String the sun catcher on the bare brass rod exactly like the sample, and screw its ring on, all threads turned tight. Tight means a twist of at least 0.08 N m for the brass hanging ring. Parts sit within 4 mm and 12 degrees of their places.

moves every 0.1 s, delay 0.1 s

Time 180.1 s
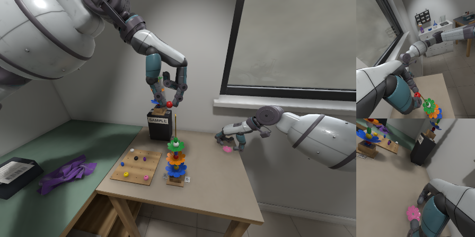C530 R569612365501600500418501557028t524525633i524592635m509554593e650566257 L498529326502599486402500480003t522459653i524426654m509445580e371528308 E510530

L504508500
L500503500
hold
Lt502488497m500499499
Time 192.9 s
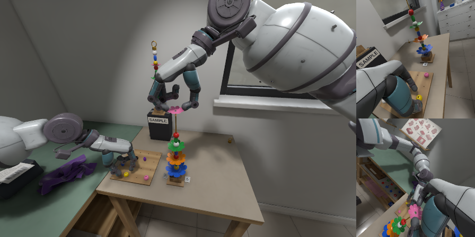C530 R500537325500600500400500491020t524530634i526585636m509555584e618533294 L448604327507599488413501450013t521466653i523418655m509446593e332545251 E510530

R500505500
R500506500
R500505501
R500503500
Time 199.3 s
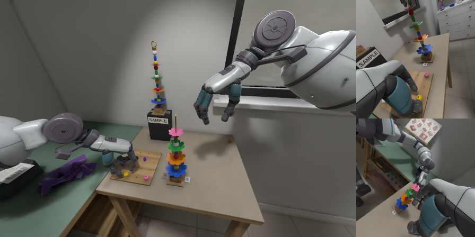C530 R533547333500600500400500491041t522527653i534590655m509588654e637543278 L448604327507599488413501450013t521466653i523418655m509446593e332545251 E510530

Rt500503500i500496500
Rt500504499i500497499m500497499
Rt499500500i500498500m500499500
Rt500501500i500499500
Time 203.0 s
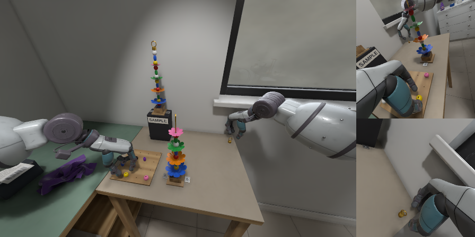C530 R583601382513599504465500594032t521532653i534584654m509584654e649560261 L448605327507599488413501450013t521466653i523418655m509446593e332545251 E510530

hold
L500501500
L500504500
L500506500
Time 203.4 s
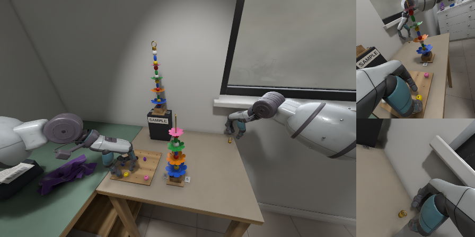C530 R583601382513599505465500594032t521532653i534584654m509584654e649560261 L448605327507599488413501450013t521466653i523418655m509446593e332545251 E510530

L500506500
L500505500
L501505500
L501506500
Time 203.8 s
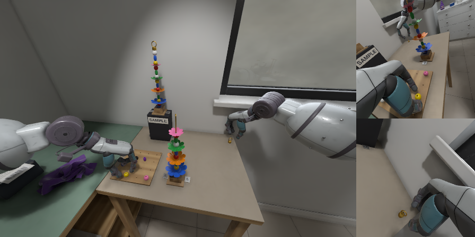C530 R582601382513599505465500594032t521532653i534584654m509584654e649560261 L448607327507599488413501450013t521466653i523418655m509446593e332545251 E510530

L500506500
L499506500
L500506500
L500500500
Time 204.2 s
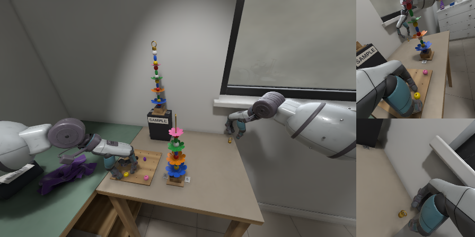C530 R582601382513599505465500594032t521532653i534584654m509584654e649560261 L448609327507599488413501450013t521466653i523418655m509446593e332546252 E510530

hold
hold
hold
hold
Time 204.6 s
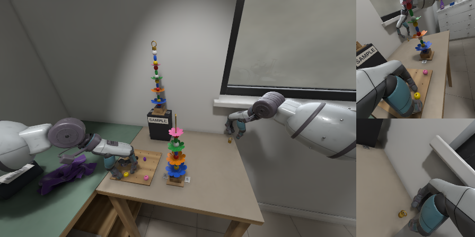C530 R582601382513599505465500594032t521532653i534584654m509584654e649560261 L448609327507599488413500450013t521466653i523418655m509446593e332546252 E510530

hold
Lt501499500i500501500
Lt500495500i500504500
hold
Lt500496500i500505500
Lt500496500i500505500
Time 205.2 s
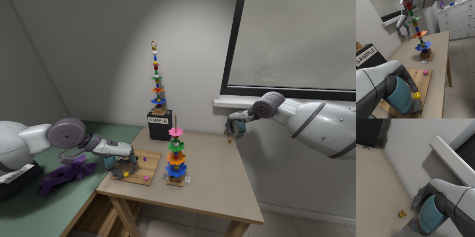C530 R582601382513599505465500594032t521532653i534584654m509584654e649560261 L448609327507599488413500450008t521463653i523421655m509446593e332546252 E510530

Lt500496500i500505500
Lt500501500i500501500
Lt501496498i501505498m500500499
Lt501491497i502509497m500501496
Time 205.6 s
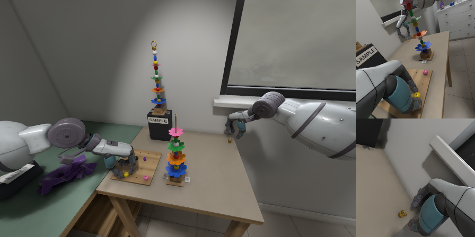C530 R582601382513599505465500594032t521532653i534584654m509584654e649560261 L448609327507599488413500450005t521461653i524425655m509446593e332546252 E510530

Lt501487496i502512496
Lm500500496
Lm500500496
Lt501489497m500500496
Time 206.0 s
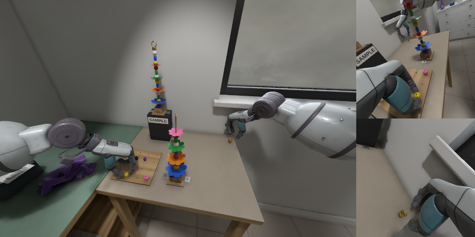C530 R582601382513599505465500594032t521532653i534584654m509584654e649560261 L448609327507599488413501450002t522459652i524426654m509446589e332546252 E510530

Lm500500496
Lm500500496
hold
Lm500500496
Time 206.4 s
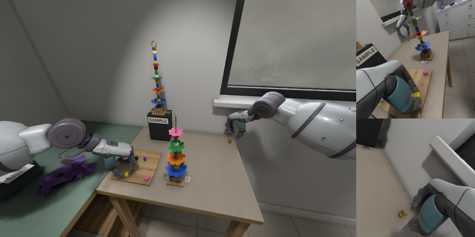C530 R582601382513599505465500594032t521532653i534584654m509584654e649560261 L448609327507599488413501450002t522459652i524426654m509446584e332546252 E510530

L500499500
L500496500
L500491499m500498498
L501482499
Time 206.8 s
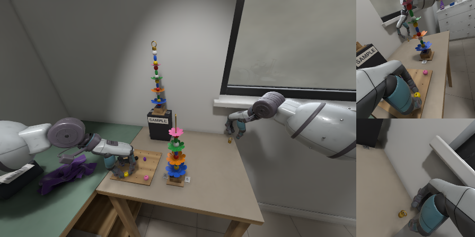C530 R582601382513599505465500594032t521532653i534584654m509584654e649560261 L448609327507599488413501450002t522459652i524426654m509446580e332545252 E510530

L504473500500501500500
L512463500500503500500
L520455500500505500500
L523452500500506500500
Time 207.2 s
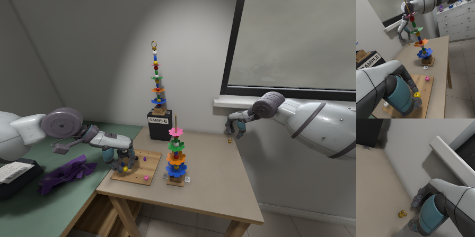C530 R583601382513599505465500594032t521532653i534584654m509584654e649560261 L450597327507599488412501452003t522459652i524426654m509444579e333545253 E510530

L524452500499506500500
L524452500499506500500e517498536
L524451500500506501500e519495538
L524451500500506500500e519495537
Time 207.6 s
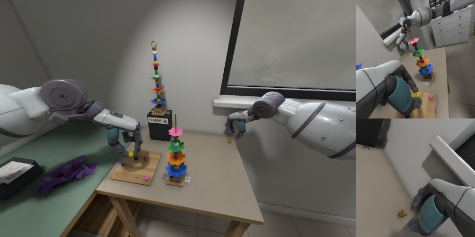C530 R583602382513599505465500594032t521532653i534584654m509584654e649560261 L460577326506599487408501460003t522459652i524426654m509444579e338546267 E510530

L525452499499507500500e522494539
L525452499499507500500
L524451500500506500500
L524452500500506500500
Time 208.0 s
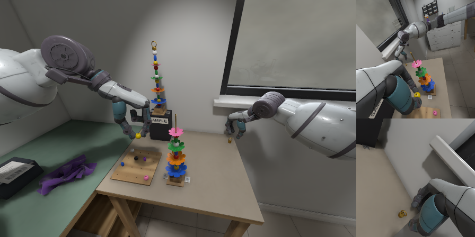C530 R582601382513599505465500594032t521532653i534584654m509584654e649560261 L472552326504599487405500470003t522459652i524426654m509444579e351541287 E510530

L525453500500506500500e531481536
L532458500500505500500
L538466499500504500500
L543480499
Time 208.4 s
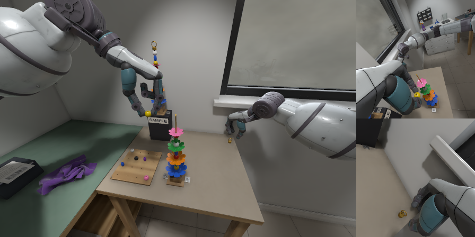C530 R583601382513599505465500594032t521532653i534584654m509584654e649560261 L483535326503599487403500477003t522459652i524426654m509444579e361536299 E510530

L543493500e533490527
L531504500e521494516
L516510499
L504509500
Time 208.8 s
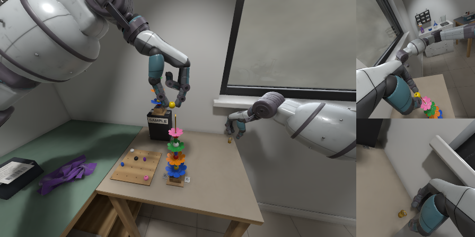C530 R582601382513599505465500594032t521532653i534584654m509584654e649560261 L499530326502599486402499479003t522459652i524426654m509444579e375531310 E510530

L500503500
hold
hold
hold
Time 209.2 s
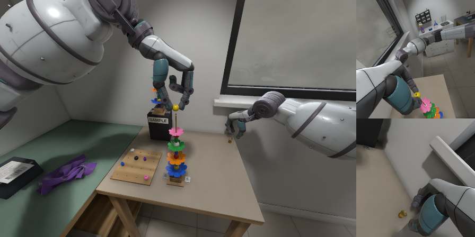C530 R583601381513599505465500594032t521532653i534584654m509584654e649560261 L501532325503599487402500479003t522459652i524426654m509444579e375531311 E510530

L500502501
L500503501
L500504500
L500505500
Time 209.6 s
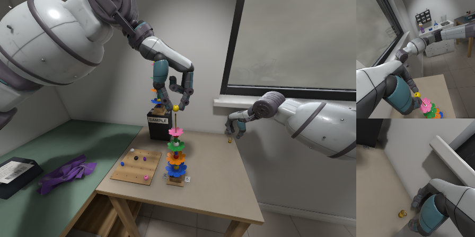C530 R582601381513599505465500594032t521532653i534584654m509584654e649560261 L501532326503599487402500479003t522459652i524426654m509444579e375532311 E510530

L500506500
L500506500
L500506500
L500504501
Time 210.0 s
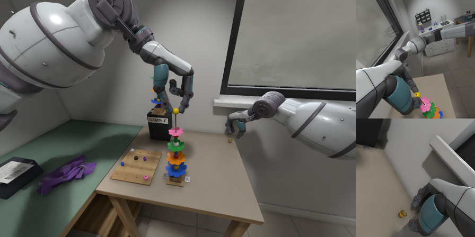C530 R582601381513599505465500594032t521532653i534584654m509584654e649560261 L501535326503599486402500479003t522459652i524426654m509444579e375533310 E510530

hold
L500500500
hold
hold
L500506500
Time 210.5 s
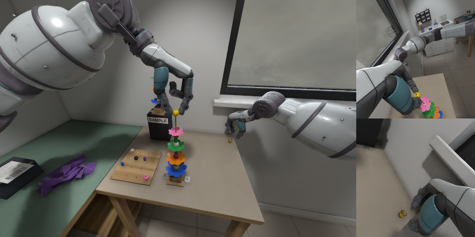C530 R582601381513599505465500594032t521532653i534584654m509584654e649560261 L501536326503599487402500479003t522459652i524426654m509444579e374534310 E510530

L500513500
L500520500
L500525500
L500524500
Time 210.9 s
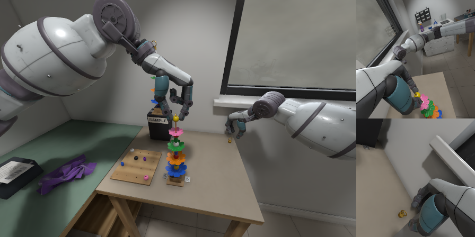C530 R582601381513599505465500594032t521532653i534584654m509584654e649560261 L501542326503599486402500479003t522459652i524426654m509444579e373536310 E510530

L500519500t501491498i502509497e496505496
L500510500t500496499i500504499
Lt500501500i499500500
Li500499500
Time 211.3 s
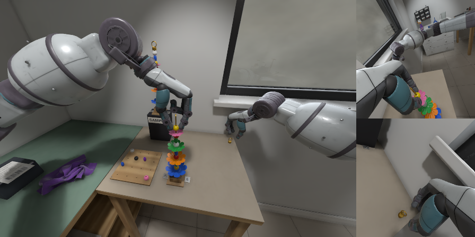C530 R583601382513599505465500594032t521532653i534584654m509584654e649560261 L501549326503599487402500479005t522460653i524426655m509444579e371540308 E510530

Li500499500
Lt500501500i500499500
Lt500502500i500498500
Lt500504500i499496500
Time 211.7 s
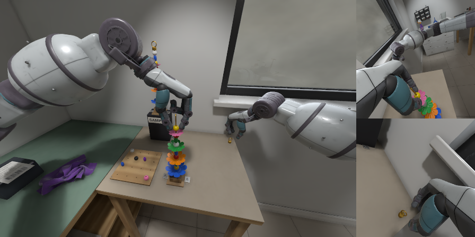C530 R582601382513599505465500594032t521532653i534584654m509584654e649560261 L501549326503599487402500479007t522461653i524424655m509444579e371540308 E510530

Li499496500m500500502
Li499497500m500499505
Li500498500m500500506
Lm500502509
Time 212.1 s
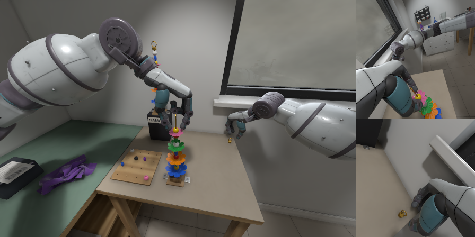C530 R582601382513599505465500594032t521532653i534584654m509584654e649560261 L501549326503599487402500479013t521465653i523420655m509444582e371540308 E510530

Li500499500
Lt500501501m499499504
Lm499500503
Lm500500503
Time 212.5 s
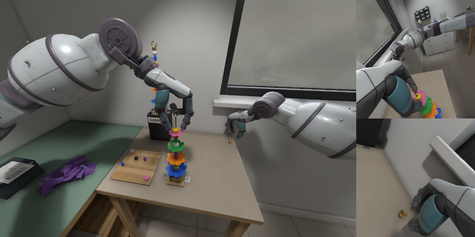C530 R582601382513599505465500594032t521532653i534584654m509584654e649560261 L501549326503599487402500479013t521466653i523418655m508445590e371540308 E510530

L500492503
L498482507
L495482519m500500501
L490490532
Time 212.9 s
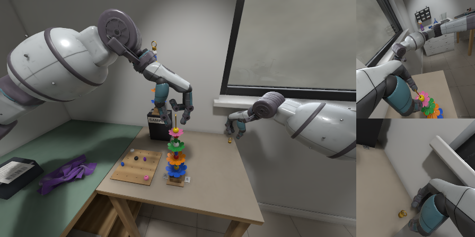C530 R582601382513599505465500594032t521532653i534584654m509584654e649560261 L500545328503599487402500479013t521466654i523418655m509446592e372539309 E510530

L479507530500498500500
L468524518500496500500e475510479
L462534507500494500500
L461536501500494500500
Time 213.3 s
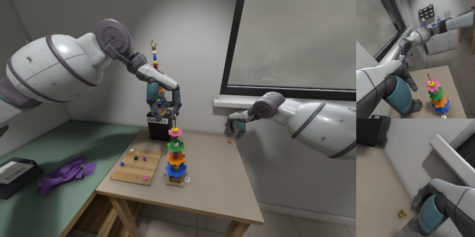C530 R582602381513599505465500594032t521532653i534584654m509584654e649560260 L490550338504599486403500475013t521466654i523418655m509446593e368541305 E510530

L462537500500494500500
L463538501500494500500
L463538501500494501500
L463537500500494501500e472502461
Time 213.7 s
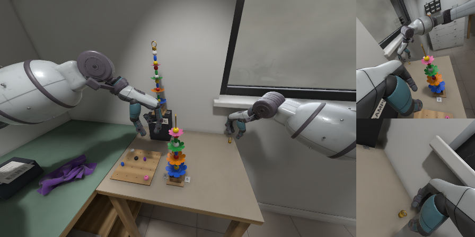C530 R582601382513599505465500594032t521532653i534584654m509584654e649560261 L474566339505599487406500466013t521466654i523418655m509446593e353547290 E510530

L463537500500494500500
L462537500500494500500
L462538500500494500500
L463537501500494500500
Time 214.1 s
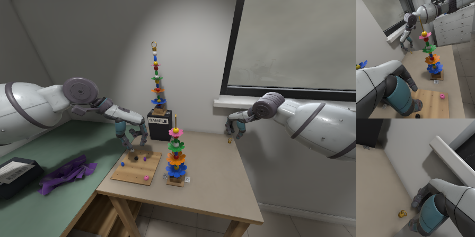C530 R583602382513599505465500594032t521532653i534584654m509584654e649560261 L455585339506599487410500457013t521466654i523418655m509446593e339549269 E510530

L464536501500494500500
L466535500500495500500
L473530500500497500500
L482524500
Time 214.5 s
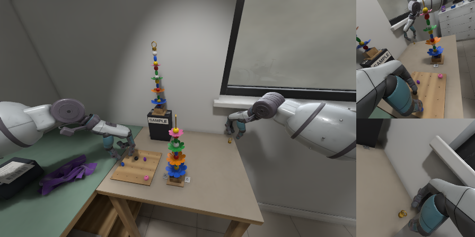C530 R583602382513599505465500594032t521532653i534584654m509584654e649560261 L442598339507599487413500451013t521466654i523418655m509446593e334547258 E510530

L491514501
L497505501
hold
hold
L501507499
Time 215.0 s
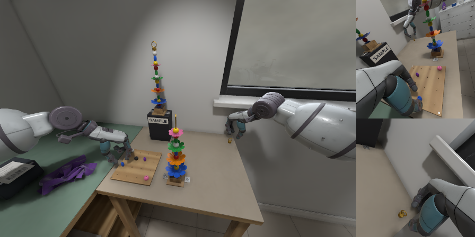C530 R583602382513599505465500594032t521532653i534584654m509584654e649560261 L439603340507599488413500450013t521466654i523418655m509446593e333546254 E510530

L501513499
L500514500
L500511501
L500507500
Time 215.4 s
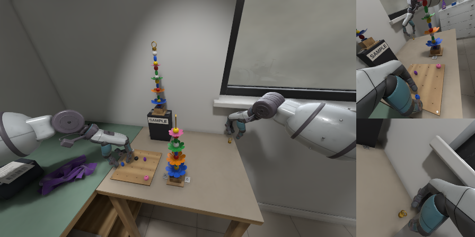C530 R583602382513599505465500594032t521532653i534584654m509584654e649560261 L439608340507599487413500450013t521466654i523418655m509446593e333547254 E510530

L500504500
hold
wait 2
Lt500495500i500503500
Lt500494500i500505500
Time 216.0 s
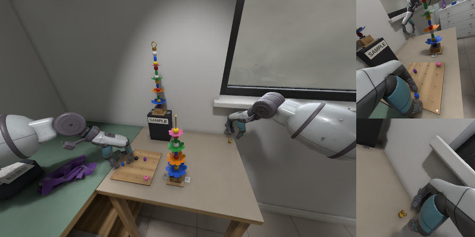C530 R582602382513599505465500594032t521532653i534584654m509584654e649560261 L439610340507599488413500450013t521466654i523418655m509446593e333548255 E510530

Lt500493499
Lt500494499i501505500
Lt500495500i501505500
Li501505500
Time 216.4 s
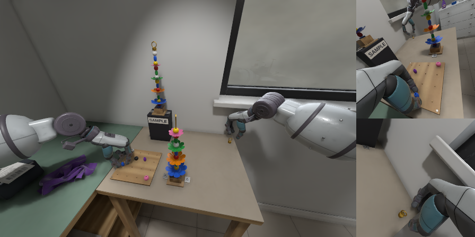C530 R582602382513599505465500594032t521532653i534584654m509584654e649560261 L439610340507599488413500450003t521459653i524424655m509446593e333548255 E510530

Lt500502500i500505500
Lt500497499i500502499
Lt501492498i501506498m500500498
Lt501486496i501509496m500501496
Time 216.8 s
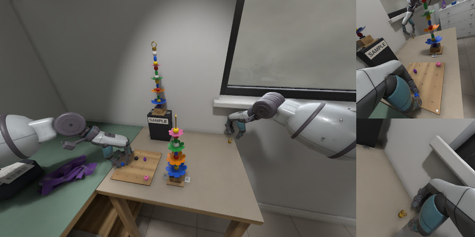C530 R582602382513599505465500594032t521532653i534584654m509584654e649560261 L439610340507599488413500450001t521458653i524428655m509446593e333548254 E510530

Lt501486496i502511496
Li502512496m500500496
Lm500500496
Lm500500496
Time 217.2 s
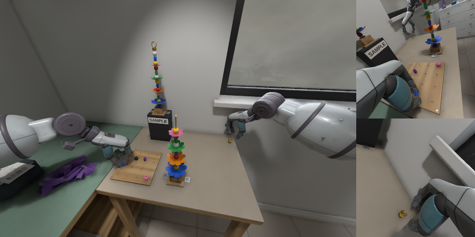C530 R583602382513599505465500594032t521532653i534584654m509584654e649560261 L439610340507599488413500450000t522456653i524428654m509446588e333548254 E510530

Lm500500496
hold
Lm500500496
L500498500
